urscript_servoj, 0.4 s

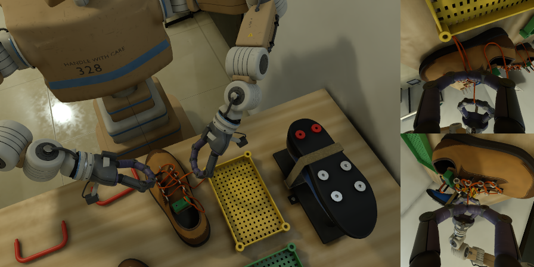R joints 115 27 -95 89 -37 16 -30, 529 -3 154, 28 75 -59, -86 -7 -50, 0, tips 0 -9 130, 0 8 131. L joints 120 32 -112 86 -35 29 -29, 537 91 99, 21 -67 -72, 93 -8 35, 0, tips 0 9 130, 0 -6 131. Torso joints 300. Base. Camera 802 29 794, -45 15 -88, 42 91 -5
servoj([2.0010, 0.4723, -1.6625, 1.5592, -0.6529, 0.2785, -0.5266]) # right
rq_move(255) # right
set_thumb([0.000, -0.009, 0.130]) # right
set_index([0.000, 0.008, 0.131]) # right
servoj([2.0961, 0.5537, -1.9478, 1.5001, -0.6032, 0.4979, -0.5142]) # left
rq_move(255) # left
set_thumb([0.000, 0.009, 0.130]) # left
set_index([0.000, -0.006, 0.131]) # left
set_torso([0.300])
set_base([0.000, 0.000, 0.0000])

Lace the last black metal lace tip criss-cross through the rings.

set_thumb([0.000, -0.003, 0.127]) # right
set_index([0.000, -0.002, 0.126]) # right
servoj([2.2088, 0.5856, -1.8699, 1.6585, -0.6704, 0.3530, -0.3685]) # left
rq_move(228) # left
set_thumb([0.000, 0.015, 0.130]) # left
set_index([0.000, -0.014, 0.130]) # left
set_base([0.000, 0.000, 0.0001])
